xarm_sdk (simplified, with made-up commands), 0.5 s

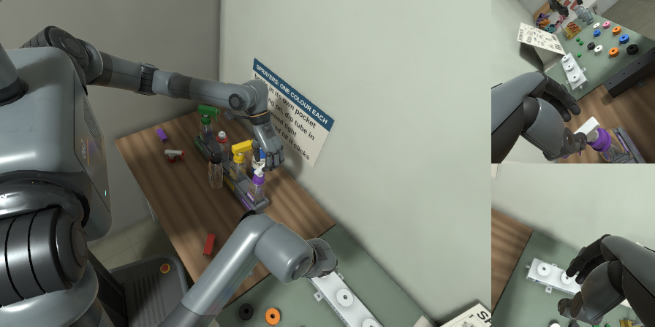R 496 -278 288, 0 0 -100, 100 0 0, 33, tips 17 22 123, 26 72 124, 6 71 124, -15 71 121. L 542 62 251, -1 -1 -100, -27 96 0, 27, tips 17 -26 123, 25 -68 124, 6 -69 124, -15 -70 121. Base. Camera 234 -415 907, 30 57 -77, 93 -36 9
right.set_servo_cartesian([496.0, -278.0, 288.4, -179.7, -0.2, 90.0])
right.set_gripper_position(291)
right.move_thumb(16.9, 22.1, 123.3)
right.move_index(25.8, 71.6, 124.5)
right.move_middle(5.6, 71.3, 124.3)
right.move_ring(-14.8, 71.3, 121.3)
left.set_servo_cartesian([542.1, 61.6, 250.9, -179.8, -0.6, -164.1])
left.set_gripper_position(236)
left.move_thumb(16.7, -25.6, 122.7)
left.move_index(25.5, -68.5, 124.2)
left.move_middle(5.6, -69.1, 124.3)
left.move_ring(-14.6, -69.9, 121.3)
base.move(0.0, 0.0, 0.0)

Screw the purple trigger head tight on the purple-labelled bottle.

right.move_thumb(17.0, 21.8, 123.3)
right.move_index(25.8, 71.7, 124.5)
right.move_middle(5.6, 71.0, 124.2)
right.move_ring(-14.9, 71.1, 121.2)
left.set_servo_cartesian([542.6, 61.7, 229.5, -179.8, 0.0, -159.4])
left.set_gripper_position(223)
left.move_thumb(16.8, -27.2, 122.7)
left.move_index(25.6, -68.3, 124.3)
left.move_middle(5.6, -68.7, 124.1)
left.move_ring(-14.6, -66.9, 121.3)
